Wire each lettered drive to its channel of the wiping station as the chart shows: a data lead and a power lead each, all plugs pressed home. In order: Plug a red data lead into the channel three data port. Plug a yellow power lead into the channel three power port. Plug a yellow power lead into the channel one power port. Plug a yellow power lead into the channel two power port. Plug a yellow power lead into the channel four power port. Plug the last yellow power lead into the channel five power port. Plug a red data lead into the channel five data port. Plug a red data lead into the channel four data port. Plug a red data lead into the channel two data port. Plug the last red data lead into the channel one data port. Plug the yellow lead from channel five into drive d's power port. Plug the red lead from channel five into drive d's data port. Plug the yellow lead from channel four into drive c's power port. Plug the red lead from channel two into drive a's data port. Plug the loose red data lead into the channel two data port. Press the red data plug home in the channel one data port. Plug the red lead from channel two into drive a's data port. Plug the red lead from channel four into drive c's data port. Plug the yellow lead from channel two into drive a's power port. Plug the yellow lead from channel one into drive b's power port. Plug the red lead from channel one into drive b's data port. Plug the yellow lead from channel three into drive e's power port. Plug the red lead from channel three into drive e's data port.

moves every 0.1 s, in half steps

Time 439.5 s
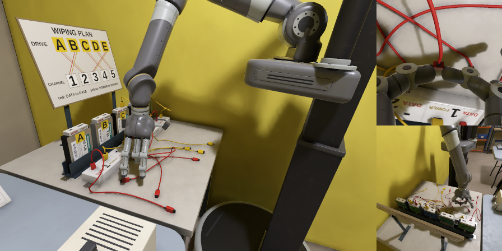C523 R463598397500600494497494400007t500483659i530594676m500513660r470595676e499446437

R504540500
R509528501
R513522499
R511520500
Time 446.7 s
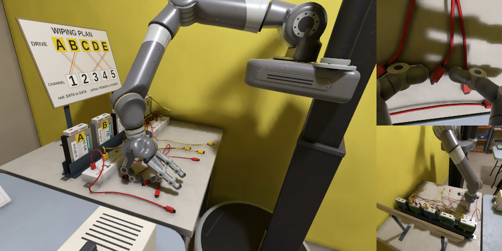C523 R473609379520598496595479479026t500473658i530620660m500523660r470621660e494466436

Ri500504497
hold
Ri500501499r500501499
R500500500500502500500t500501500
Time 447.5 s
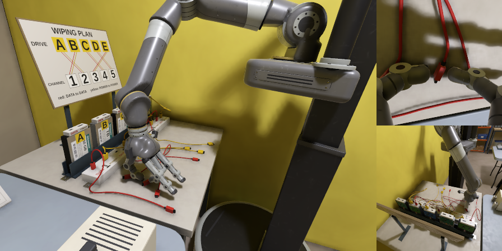C523 R472608379513599494588486455022t500476657i530622660m500520660r470621660e494462434

R495500498508560514500i500504497r500505496
R494500500509552512500m500501500
R492500507505530507500i500502498r500503497
R490498508
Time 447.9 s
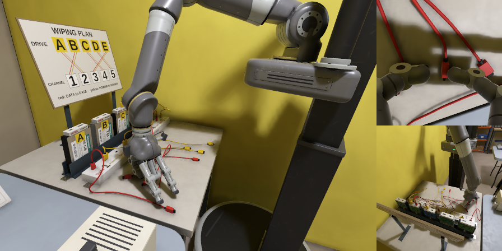C523 R471608379504600496571494430022t500476658i530625657m500521660r470625657e495453423

R491500510
R493502509500500500500
R493502509
R492500507
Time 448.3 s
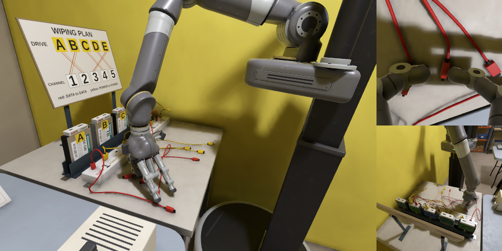C523 R469609382504600496571494430022t500476658i530625657m500521660r470625657e495454425

R494500507
R497502503
hold
R498500501
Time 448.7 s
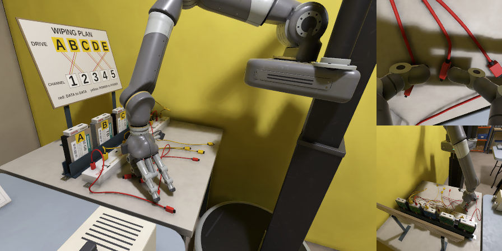C523 R468609382504600496571494430022t500476658i530625657m500521660r470625657e495455425

hold
hold
hold
R502492499t500496500m500505500
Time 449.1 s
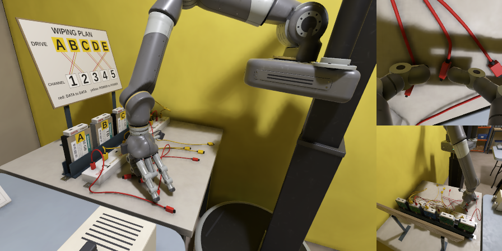C523 R468609382504600496571494430022t500476658i530625657m500521660r470625657e495455425

R502484499500502500500t500489501m500511501
R503478497500508500500
R503478497501520502500m500507500
R501484497501540502500t500497500
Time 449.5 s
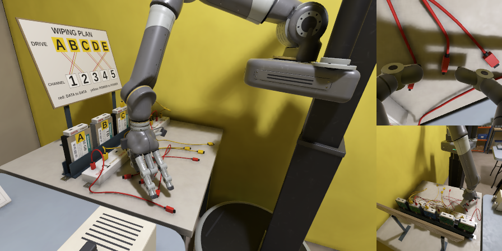C523 R468605382503600496565495425042t500466658i530625657m500531660r470625657e496450424

R501492497499558503500
R501498497500566504500
R501500497501566504500
R501498497501566504500
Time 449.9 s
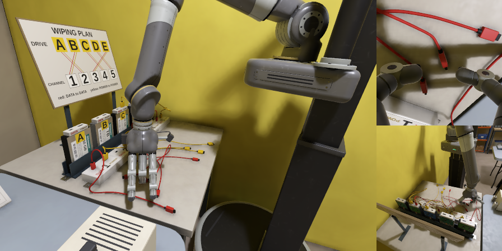C523 R468604381498600495516496401044t500465658i530625657m500533660r470625657e497445416

R501498497503568503500
R499498498503568503500
R499500496503568503500
R500500496503568503500
